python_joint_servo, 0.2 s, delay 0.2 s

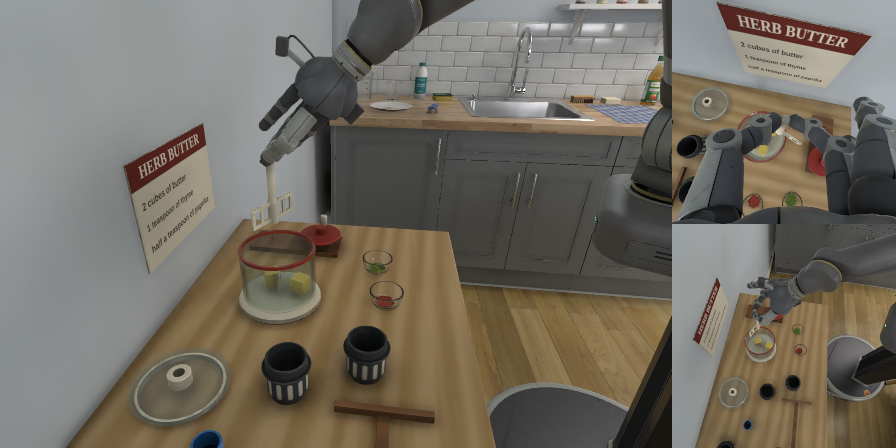R joints -60 23 -28 97 9 23 77, 651 424 267, 59 33 -74, 53 -85 4, 8, tips 0 -15 175, 30 99 175, 0 16 177, -30 99 175. Torso joints 742. Base. Camera 203 935 468, 48 -76 -45, -84 -54 0
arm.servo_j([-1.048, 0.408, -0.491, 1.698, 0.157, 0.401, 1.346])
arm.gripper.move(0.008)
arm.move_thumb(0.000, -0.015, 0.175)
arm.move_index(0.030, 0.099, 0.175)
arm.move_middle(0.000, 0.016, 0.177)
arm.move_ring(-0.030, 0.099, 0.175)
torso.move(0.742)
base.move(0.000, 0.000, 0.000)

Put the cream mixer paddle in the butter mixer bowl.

arm.servo_j([-1.282, 0.455, -0.641, 1.704, -0.058, 0.403, 1.737])
arm.gripper.move(0.000)
arm.move_thumb(0.000, -0.001, 0.169)
arm.move_middle(0.000, -0.009, 0.166)
